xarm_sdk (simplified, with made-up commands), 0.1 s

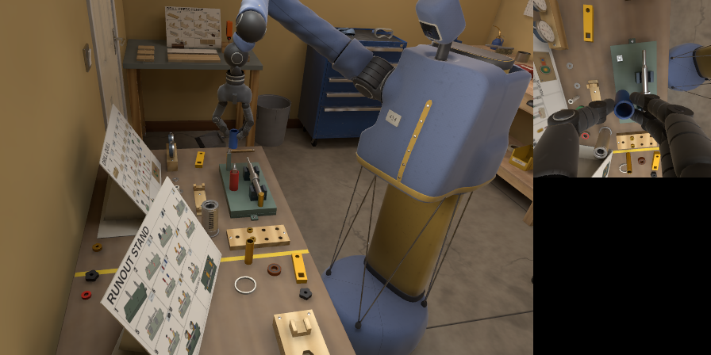R 659 -323 238, 0 0 -100, -85 53 0, 22, tips 0 -22 175, 15 21 178, -15 23 178. Base. Camera 1328 717 845, -53 -66 -53, -81 58 8
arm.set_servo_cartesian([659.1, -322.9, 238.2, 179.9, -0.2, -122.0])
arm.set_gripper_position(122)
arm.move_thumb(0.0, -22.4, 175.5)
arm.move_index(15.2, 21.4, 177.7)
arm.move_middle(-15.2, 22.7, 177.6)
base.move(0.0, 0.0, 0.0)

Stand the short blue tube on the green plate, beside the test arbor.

arm.set_servo_cartesian([636.2, -377.3, 225.5, 179.9, -0.8, -122.5])
arm.set_gripper_position(42)
arm.move_thumb(0.0, -17.1, 173.7)
arm.move_index(15.2, 17.7, 176.1)
arm.move_middle(-15.2, 18.7, 175.9)
